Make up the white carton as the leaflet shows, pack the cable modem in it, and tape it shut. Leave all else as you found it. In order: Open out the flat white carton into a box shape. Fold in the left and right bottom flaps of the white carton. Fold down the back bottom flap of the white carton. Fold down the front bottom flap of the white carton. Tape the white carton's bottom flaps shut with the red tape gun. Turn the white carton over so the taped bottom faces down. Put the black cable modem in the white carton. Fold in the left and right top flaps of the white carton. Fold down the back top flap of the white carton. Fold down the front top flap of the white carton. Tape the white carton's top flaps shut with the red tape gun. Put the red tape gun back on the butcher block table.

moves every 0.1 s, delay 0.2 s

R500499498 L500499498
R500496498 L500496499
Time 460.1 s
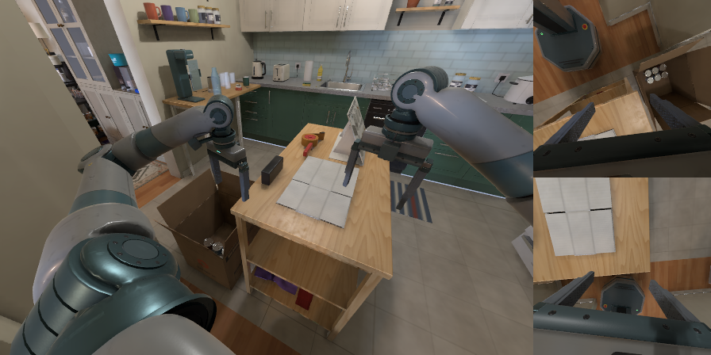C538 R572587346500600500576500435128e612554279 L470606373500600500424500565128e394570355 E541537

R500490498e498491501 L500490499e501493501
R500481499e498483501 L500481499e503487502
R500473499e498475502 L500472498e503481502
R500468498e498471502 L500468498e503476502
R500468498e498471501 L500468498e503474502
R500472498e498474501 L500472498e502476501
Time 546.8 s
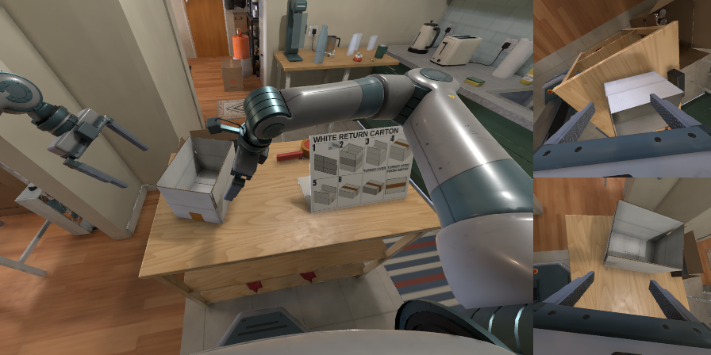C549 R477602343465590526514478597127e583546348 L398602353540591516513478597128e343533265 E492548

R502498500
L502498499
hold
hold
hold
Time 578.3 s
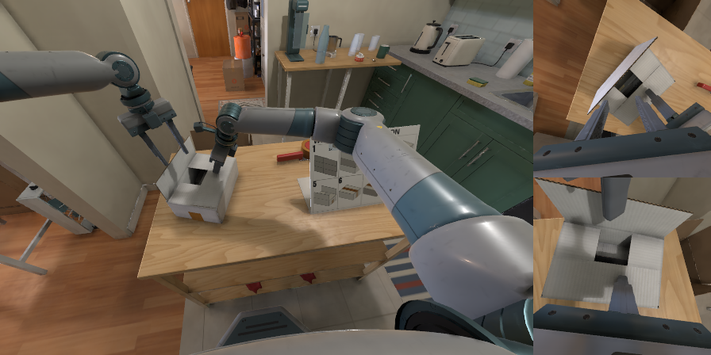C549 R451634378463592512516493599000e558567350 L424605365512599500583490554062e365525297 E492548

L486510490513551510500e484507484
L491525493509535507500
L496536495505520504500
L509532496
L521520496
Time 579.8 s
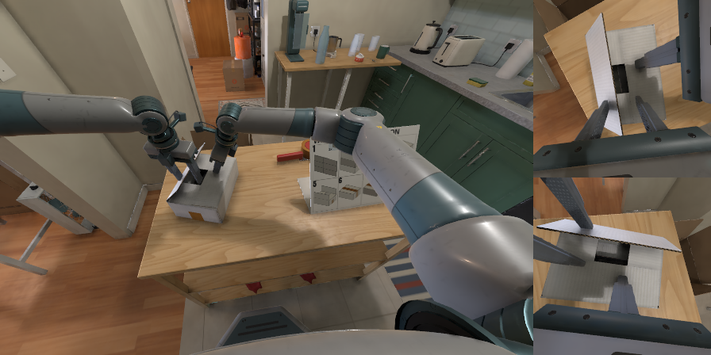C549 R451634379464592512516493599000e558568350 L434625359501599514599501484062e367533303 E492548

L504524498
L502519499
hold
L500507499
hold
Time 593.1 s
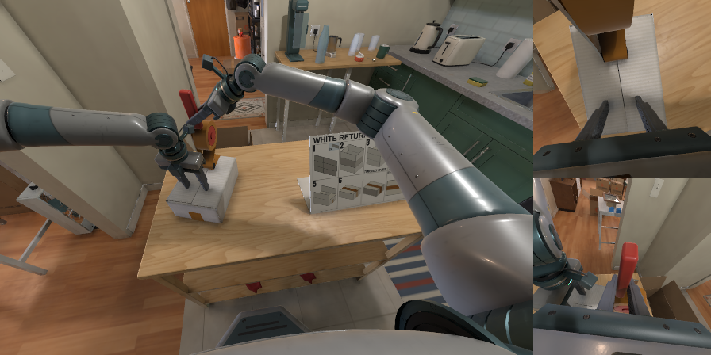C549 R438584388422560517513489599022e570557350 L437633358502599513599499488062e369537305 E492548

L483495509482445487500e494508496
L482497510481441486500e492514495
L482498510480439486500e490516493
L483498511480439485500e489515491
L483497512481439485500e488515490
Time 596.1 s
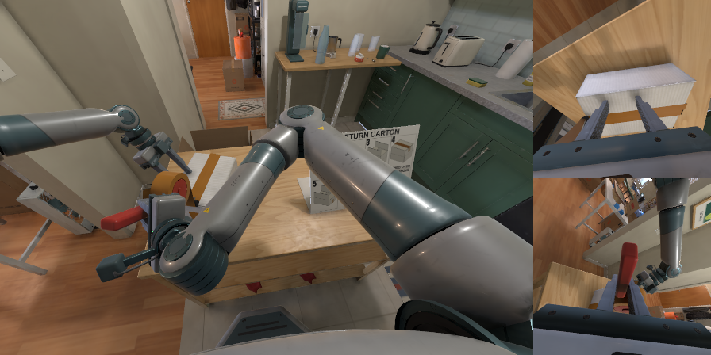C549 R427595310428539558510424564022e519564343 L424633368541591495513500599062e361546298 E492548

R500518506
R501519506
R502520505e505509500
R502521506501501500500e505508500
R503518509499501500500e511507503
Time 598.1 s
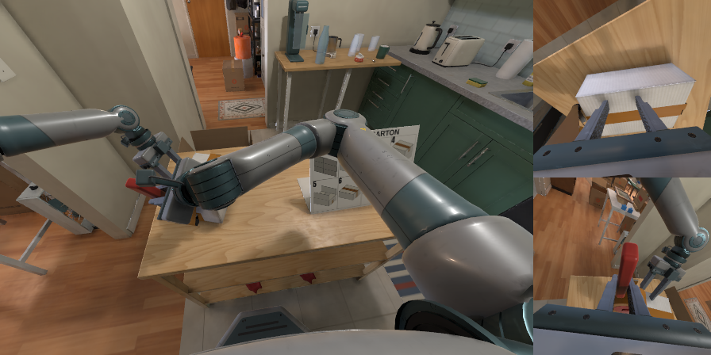C549 R429595323425559530513469594022e549565350 L424634367541591495513500599062e361547298 E492548

R503471508
hold
hold
hold
hold
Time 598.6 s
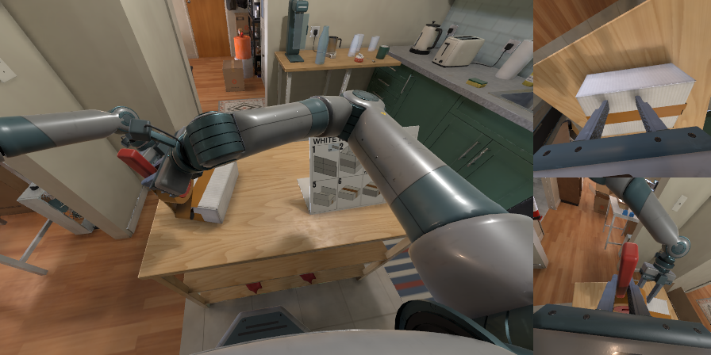C549 R430584326424560525513477596022e553558351 L424634367541591495513500599062e361547298 E492548

hold
hold
R501499500
hold
R501499501501500500500
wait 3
R513488514500500500500
R525478530498500501500
R537474546497501501500
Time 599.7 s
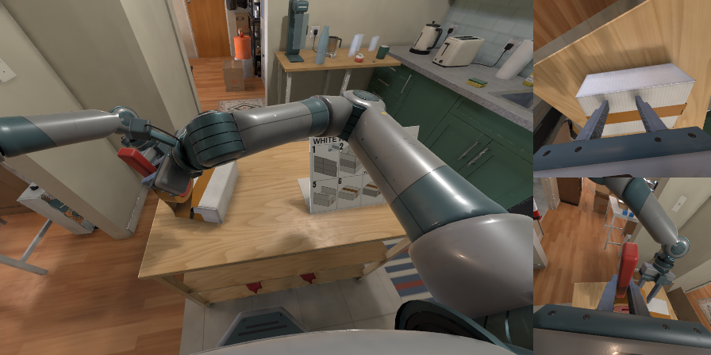C549 R430584327424560525513476596022e553558351 L424634367541591495513500599062e361547298 E492548

R544479554496500501500
R546485557496500501500
R547490558496500501500
R547492558497501501500
R545494556497501501500
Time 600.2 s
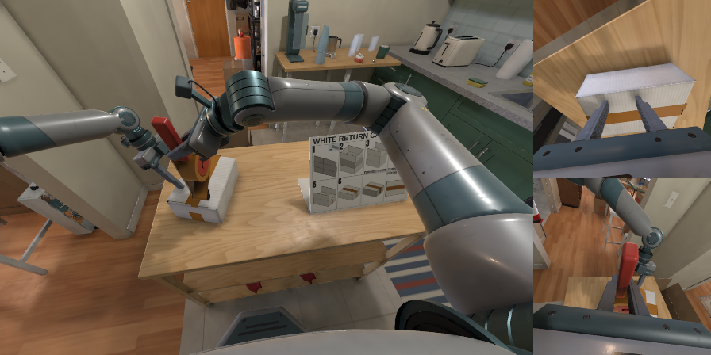C549 R445577347423561521513483598022e578554349 L424634367541591495513500599062e361547298 E492548

R533495541
R520496524
R508497509
hold
hold
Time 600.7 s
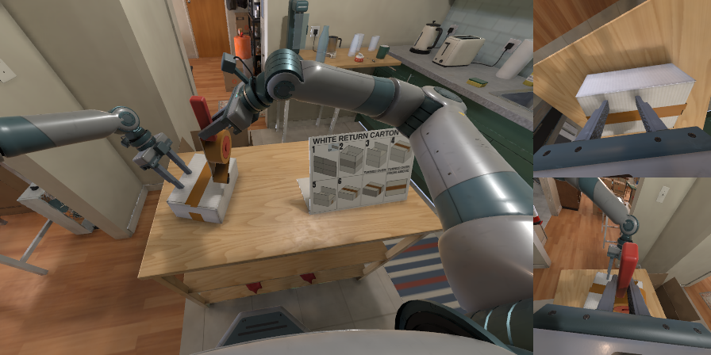C549 R457576362423561519514486598022e591554346 L424634367541591495513500599062e360547297 E492548

hold
R497500520
R493501541
R490502559500500501500
R489502566
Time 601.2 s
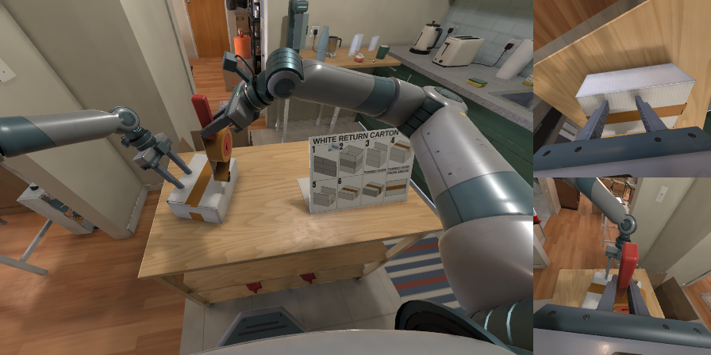C549 R456576366423561519513486598022e590555347 L424634367541591495513500599062e360547298 E492548

R489502568
R490501569501501501500e470505507
R490501569e466505507
R489501569502501502500e463503507
R489502568
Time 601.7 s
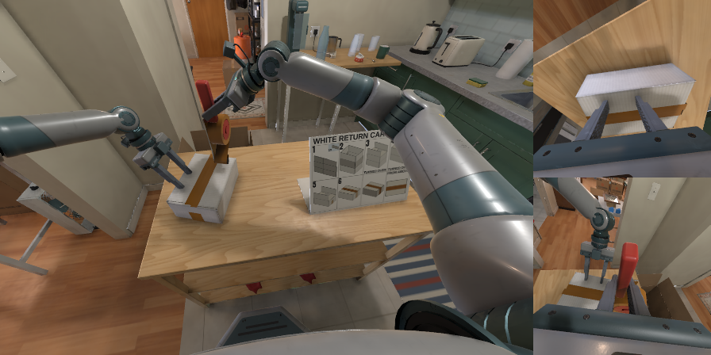C549 R452577393422560518513487598022e581557349 L424634367541591495513500599062e360547297 E492548

R489504565501501502500
R490513556498501501500
R490523544495501501500
R490536531492501501500
R490545521490501502500
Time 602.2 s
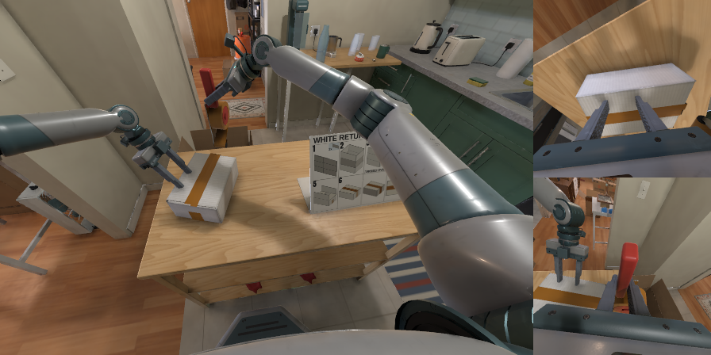C549 R448580417421559517513489598022e564559351 L424633367541591495513500599062e360546297 E492548

R490551516489501502500
R491550512489500502500
R493537508492500501500
hold
hold
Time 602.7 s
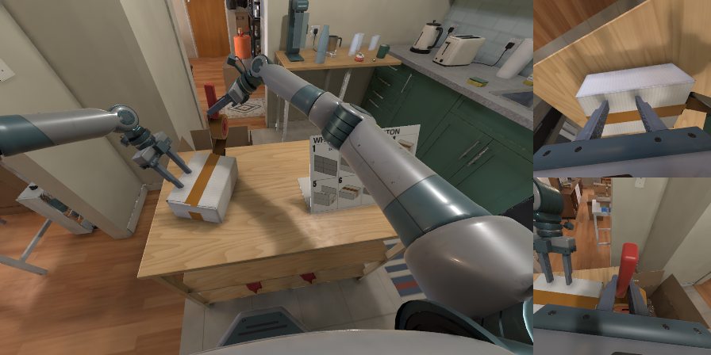C549 R444598424420559509513504599022e548567349 L424633367541591495513500599062e360546297 E492548

hold
hold
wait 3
R502498498
R502497498
hold
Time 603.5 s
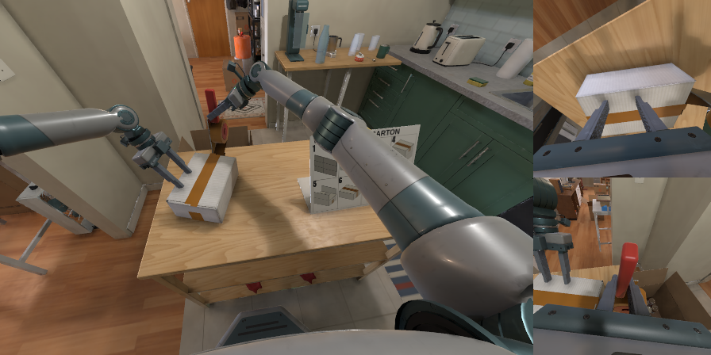C549 R443600424420560508514505599022e546567349 L424633367541591495513500599062e360546297 E492548

hold
R501498498500500501500
hold
hold
hold
R501499494498502500500
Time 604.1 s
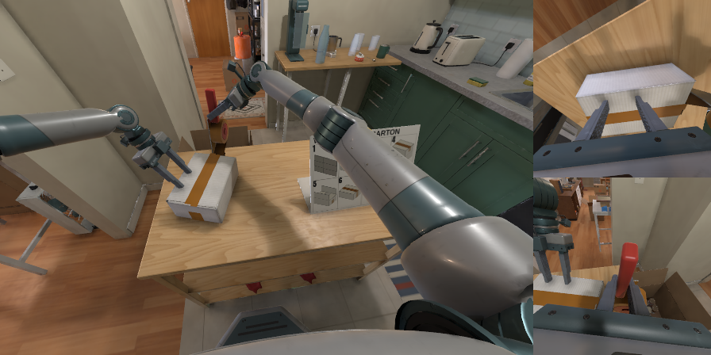C549 R443600424420559508514505599022e547567349 L424633367541591495513500599062e360546297 E492548

R501499488496504500500e512502501
R500499485e516503500
R500499485498502501500e514503501
R500499487
R500499490
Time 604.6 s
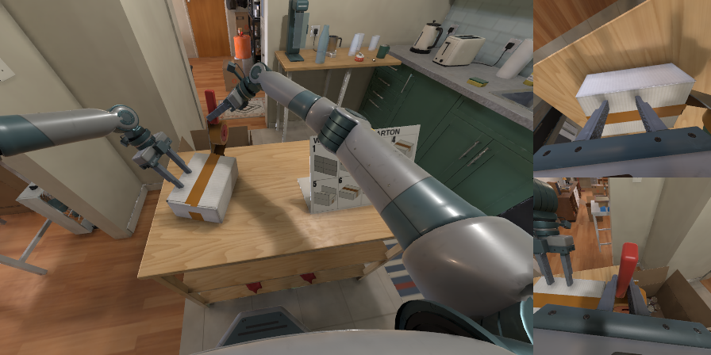C549 R443600422420560509517508598022e550568349 L424633367541591495513500599062e360546297 E492548

hold
hold
hold
hold
R500497497
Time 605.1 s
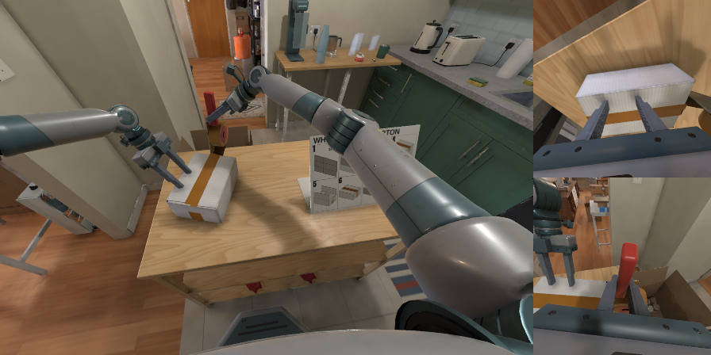C549 R443600419420559511517506598022e555569349 L424633367541591495513500599062e360546297 E492548

R501494497
R501487498
R500479497
R500473497
R500469496
R499467495499500500500
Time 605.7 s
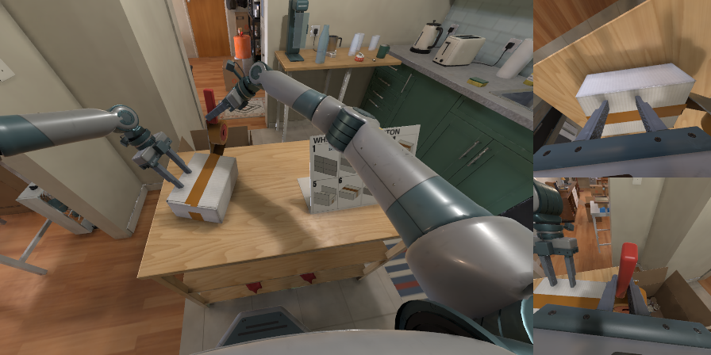C549 R443596420420559510517506598022e554566349 L424633367541591495513500599062e360546297 E492548

R499468493501500500500
R499471491502499500500
R499477489503498500500
R498486485505497500500
R497494479507497500500e514499501
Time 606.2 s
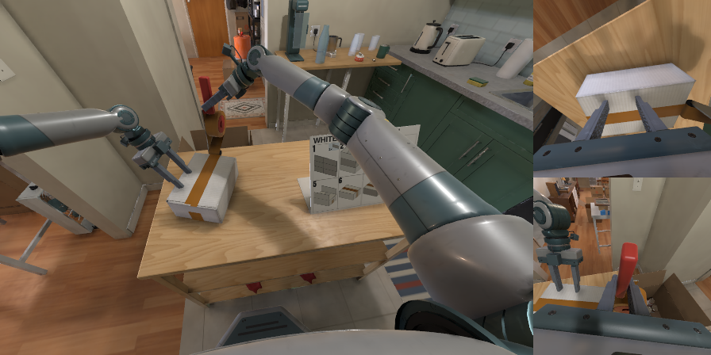C549 R443585417420560511517505598022e555561350 L424633367541591495513500599062e360546297 E492548

R497501473507497500500
R497505469507498499500
R497504464506498499500
R495504459506499499500
R494505456504499499500
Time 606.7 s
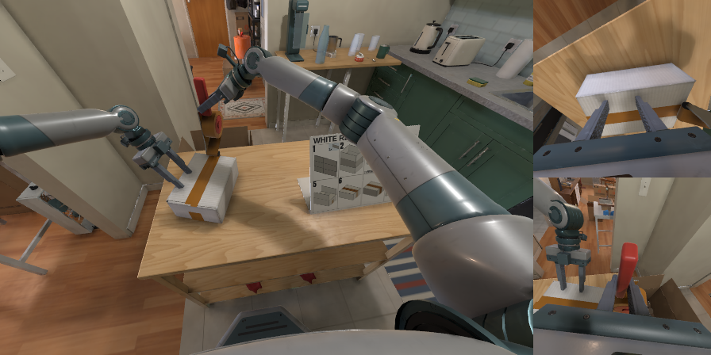C549 R441584408420559515514495599022e563561350 L424634367541591495513500599062e360546297 E492548

R494505456504499499500
R495505457
R496506461e508498500
R497506472
hold
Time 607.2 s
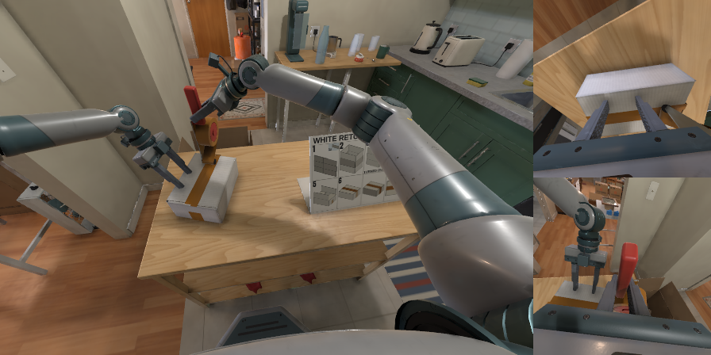C549 R439584394420558517514490599022e569561350 L424634367541591495513500599062e360547298 E492548

hold
hold
hold
hold
R498503479505500498500
R495501459510501498500
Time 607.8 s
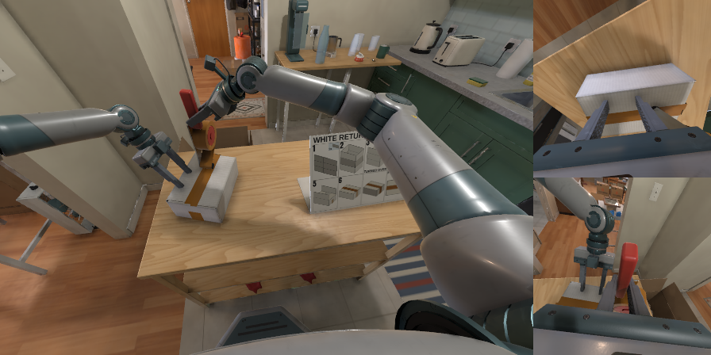C549 R438584388420558517513489599022e571559350 L424633367541591495513500599062e360546298 E492548

R493501441514501497500
R492502434516500497500
R491504431516499497500
R490505431517499498500
R490506431517499498500
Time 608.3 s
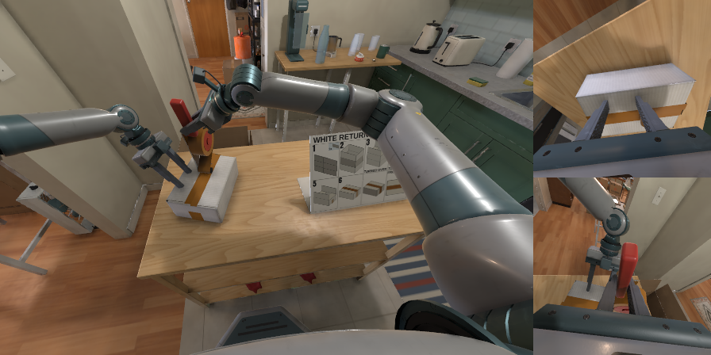C549 R437584374422558526514476596022e572557350 L424633367541591495513500599062e360546298 E492548

R490508432516499498500
R490509433516499498500
R490510433516500498500
R491512434516500499500
R491513434516500499500e440513493
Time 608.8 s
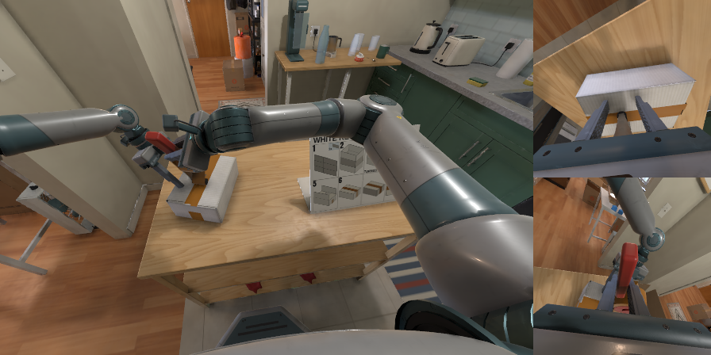C549 R433586346424552540512451586022e559562351 L424633367541591495513500599062e361546298 E492548

R491514435516499498500
R491515436515499498500
R493513444512499498500
R494510454509500499500
R495509466505501499500
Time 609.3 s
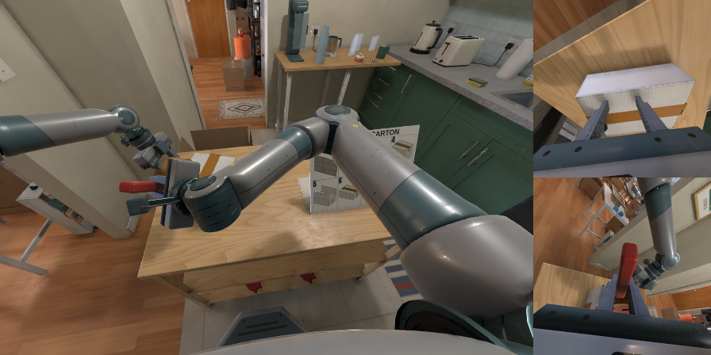C549 R429591323426544551510433573022e539566348 L424634367541591495513500599062e361547298 E492548

R495510475503502500500e466509486
R496513484501503500500
R496515491499503500500
R498515500
R500516504502501500500
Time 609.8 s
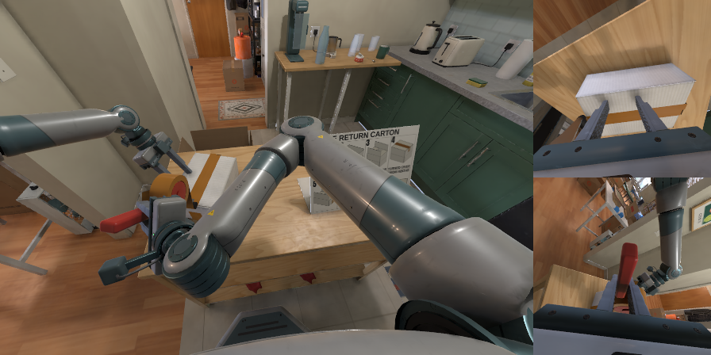C549 R427597309427540556511427567022e521572342 L424634368541591495513500599062e361547298 E492548

R501519505
R502521506
R502520507501501500500e508509501
R503519508500501500500
R502513507
